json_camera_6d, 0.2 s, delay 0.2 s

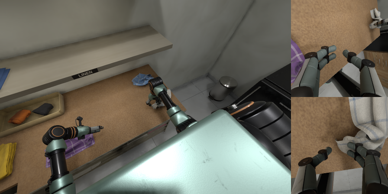R 65 53 851, 2 57 82, 94 -29 18, 39, tips 0 -28 145, 12 27 146, -12 27 146. L -292 200 696, 50 11 86, 83 -33 -44, 16, tips 0 17 145, 12 -16 146, -12 -16 147. Base. Head -28 55. Camera 1586, 0 -57 -82
{"right": {"position": [0.065, 0.053, 0.851], "rotation": [-0.341, -0.771, 0.537, 0.940, -0.291, 0.180], "gripper": 0.039, "thumb": [0.000, -0.028, 0.145], "index": [0.012, 0.027, 0.146], "middle": [-0.012, 0.027, 0.146]}, "left": {"position": [-0.292, 0.200, 0.696], "rotation": [-0.236, -0.936, 0.262, 0.832, -0.333, -0.443], "gripper": 0.016, "thumb": [0.000, 0.017, 0.145], "index": [0.012, -0.016, 0.146], "middle": [-0.012, -0.016, 0.147]}, "base": [0.000, 0.000, 0.000], "head": [-0.490, 0.961]}

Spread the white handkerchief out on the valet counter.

{"right": {"position": [0.073, 0.056, 0.862], "rotation": [-0.343, -0.771, 0.536, 0.939, -0.292, 0.181], "gripper": 0.039, "thumb": [0.000, -0.029, 0.145], "index": [0.012, 0.028, 0.147], "middle": [-0.012, 0.028, 0.146]}, "left": {"position": [-0.292, 0.200, 0.696], "rotation": [-0.236, -0.936, 0.262, 0.833, -0.333, -0.442], "gripper": 0.016, "thumb": [0.000, 0.017, 0.145], "index": [0.012, -0.016, 0.146], "middle": [-0.012, -0.016, 0.146]}, "base": [0.000, 0.000, 0.000], "head": [-0.488, 0.960]}
